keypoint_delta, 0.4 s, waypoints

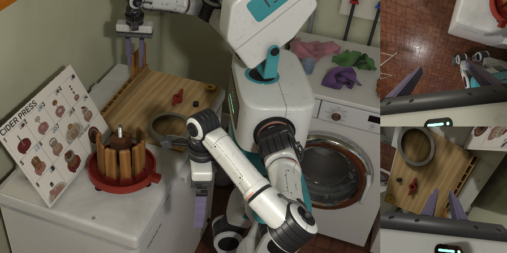R -159 1031 1693, 0 100 -1, -100 0 5, 32. L 64 984 935, 0 100 0, -5 0 100, 128. Base. Camera 1243, 3 62 79, 100 -5 0

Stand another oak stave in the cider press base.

R481516658497499490502499518 L500500500 B500500500
